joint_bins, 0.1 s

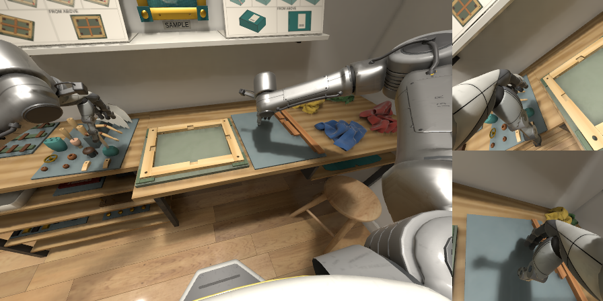R joints 93 66 -105 109 59 -74 116, 700 -329 74, 0 1 -100, 72 -69 0, 49, tips 13 18 134, 25 83 136, 7 84 135, -12 84 132. L joints 53 65 -30 127 60 -97 61, 614 278 201, 0 0 -100, -100 0 0, 104, tips 9 10 133, 25 -112 135, 6 -113 135, -11 -113 131. Torso joints 581. Base. Head -13 46. Camera 134 -18 500, 68 -16 -72, -23 -97 0

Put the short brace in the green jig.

127 129 128 119 136 121 137 120 128 128 128 128 128 128 128 128 128 128 128 128 128 128 128 128 128 128 128 255 128 128 128 128 128 128 128 128 128 128 128 128 128 128 128 128 128 128
